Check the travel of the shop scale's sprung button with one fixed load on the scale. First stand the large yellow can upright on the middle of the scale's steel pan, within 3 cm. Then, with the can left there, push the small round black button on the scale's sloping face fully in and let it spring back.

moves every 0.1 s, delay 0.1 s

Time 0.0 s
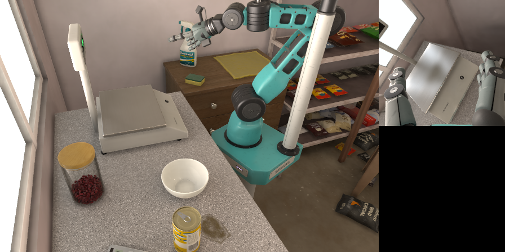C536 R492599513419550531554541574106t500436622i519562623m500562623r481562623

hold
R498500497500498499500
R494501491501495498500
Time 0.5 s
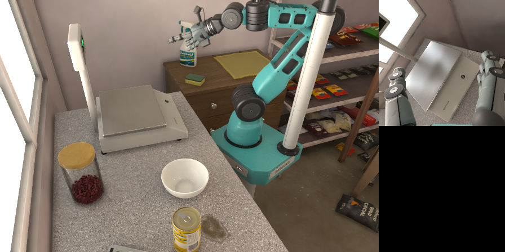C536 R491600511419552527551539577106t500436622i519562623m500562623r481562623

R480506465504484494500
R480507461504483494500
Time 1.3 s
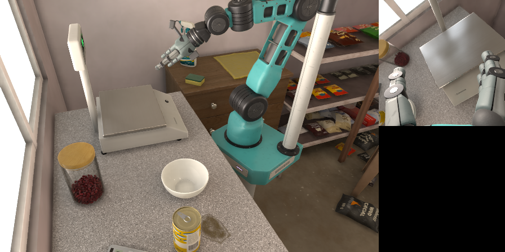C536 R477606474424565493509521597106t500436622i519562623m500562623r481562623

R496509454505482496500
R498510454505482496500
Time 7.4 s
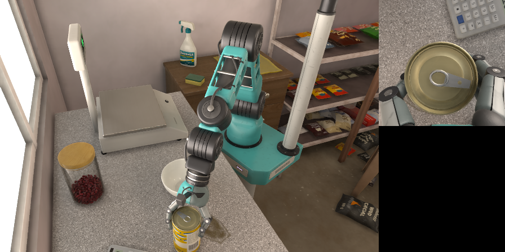C536 R500665358480588456409500541067t500458621i519534623m500540623r481538623

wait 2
R499491502499502500500
R498480505499504500500
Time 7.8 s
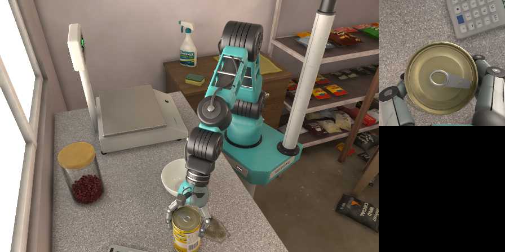C536 R500665358480588456409499541067t500458621i519534623m500540623r481538623

R496466510499507500500
R494457516500509500500
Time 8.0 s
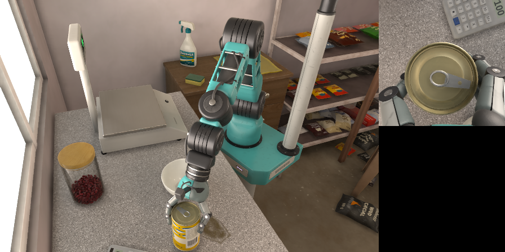C536 R499660359478587457410500545067t500458621i519534623m500540623r481538623

R490455525500510500500
R487459533500511500500
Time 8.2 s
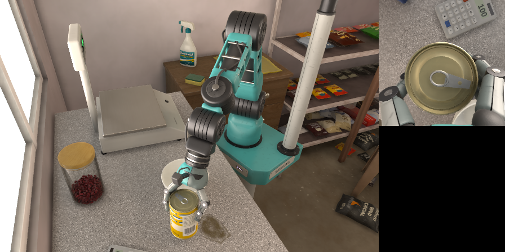C536 R497648365474587459415500553067t500458621i519534623m500540623r481538623

R484465540500512500500
R483470543500511500500
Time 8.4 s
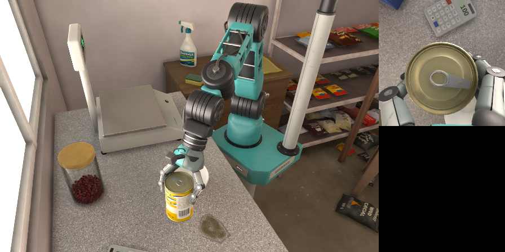C536 R494642371472587460418500558067t500458621i519534623m500540623r481538623

R481476545500511500500
R480479546500511500500
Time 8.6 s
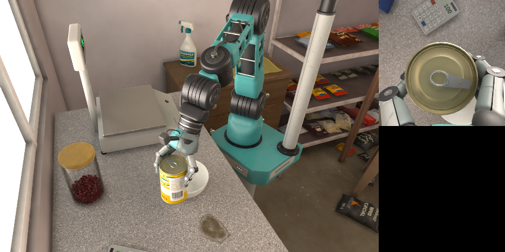C536 R490636380468587463424500564067t500458621i519534623m500540623r481538623

R480483548501511500500
R480485549501512500500
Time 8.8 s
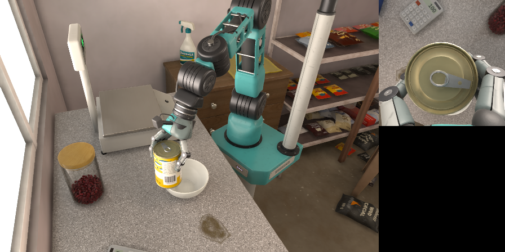C536 R484632393465587466431500572067t500458621i519534623m500540623r481538623

R480488548500512500500
R479490549500511500500
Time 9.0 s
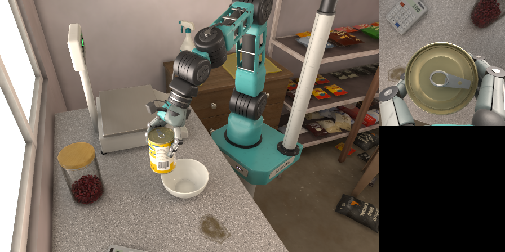C536 R480629404462587470437500578067t500458621i519534623m500540623r481538623

R479491549500511500500
R479492550500511500500
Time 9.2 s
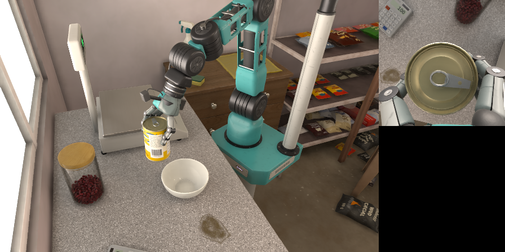C536 R476628412460587472442500582067t500458621i519534623m500540623r481538623

R479495550500511500500
R479496549501511500500
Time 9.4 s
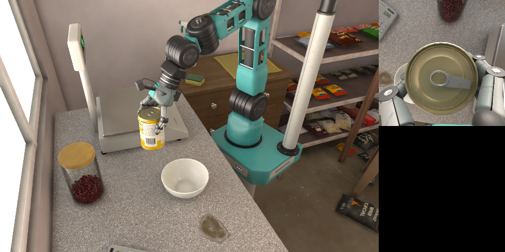C536 R471627423458587475449500586067t500458621i519534623m500540623r481538623

R479497549501512500500
R479498550500512500500
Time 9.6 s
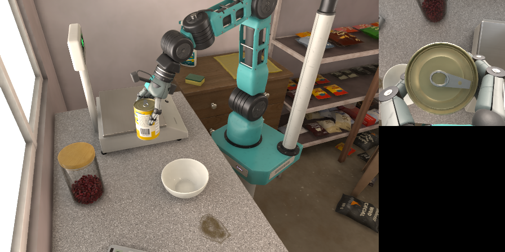C536 R465626436456588480459500591067t500458621i519534623m500540623r481538623

R479499550500511500500
R479500549500511500500
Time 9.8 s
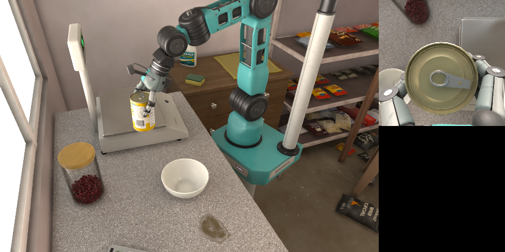C536 R462626444455588482465501593067t500458621i519534623m500540623r481538623

R479501549501512500500
R478502549501511500500
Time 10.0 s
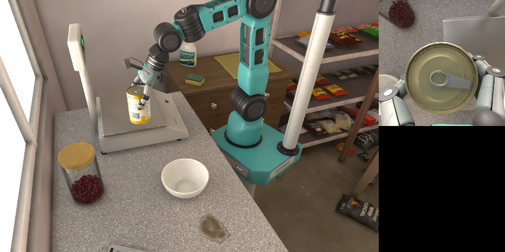C536 R456627457453588487475500597067t500459621i519534623m500540623r481538623

R478504549500511500500
R479505549500512500500
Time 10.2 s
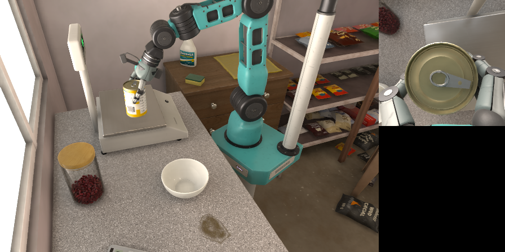C536 R451628468453588491483501598067t500459621i519534623m500540623r481538623

R480506547501511501500
R481506543501510501500
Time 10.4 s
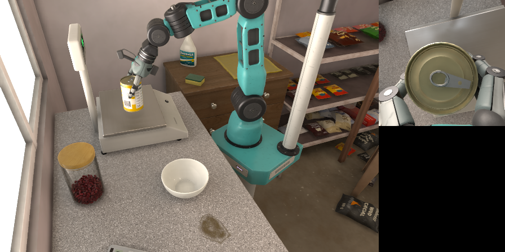C536 R447629476452588494489500599067t500459621i519534623m500540623r481538623

R485505534500508500500
R491503523500505500500
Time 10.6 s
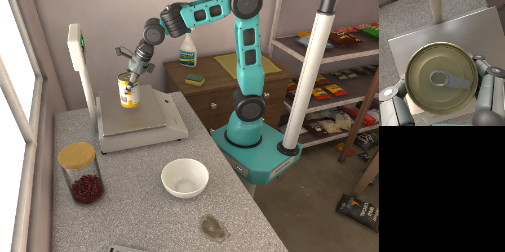C536 R443631485452587498496500600067t500459621i519534623m500540623r481538623

R496501511500503500500
R499499503
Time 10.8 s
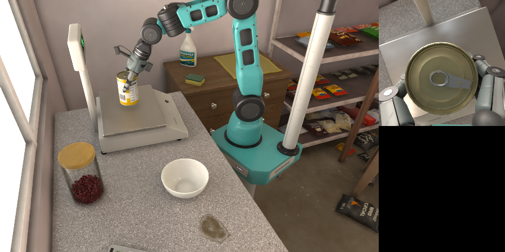C536 R441631489452588499499500600067t500459621i519534623m500540623r481538623

hold
hold
hold
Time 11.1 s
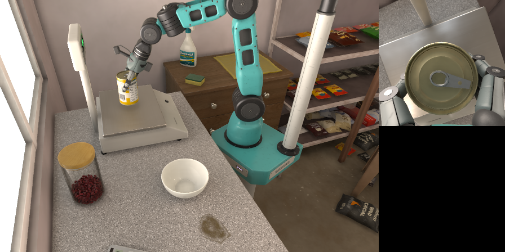C536 R441631489452588500500500600067t500459621i519534623m500540623r481538623

R500505500
R500512500
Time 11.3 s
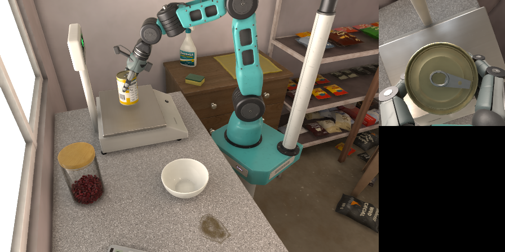C536 R441632489452588500500500600067t500459621i519534623m500540623r481538623

R500514500
R501512500
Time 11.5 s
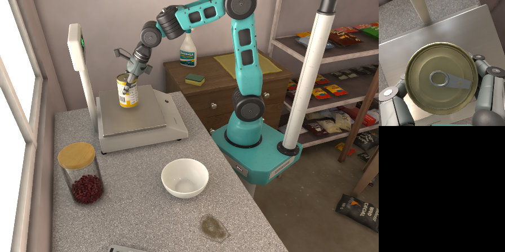C536 R441635489452588500500500600067t500459621i519534623m500540623r481538623

R500510500
R500507500
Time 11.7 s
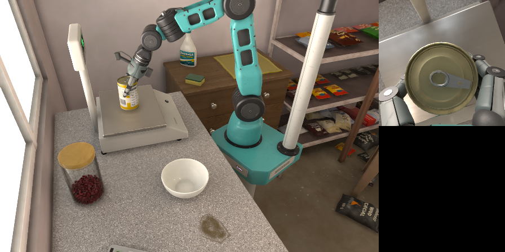C536 R441638489452588500500500600067t500459621i519534623m500540623r481538623

R501503500
R501502500
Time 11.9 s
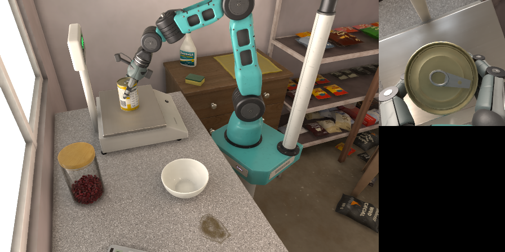C536 R441639489451587500500500600067t500458621i519534623m500540623r481538623

hold
hold
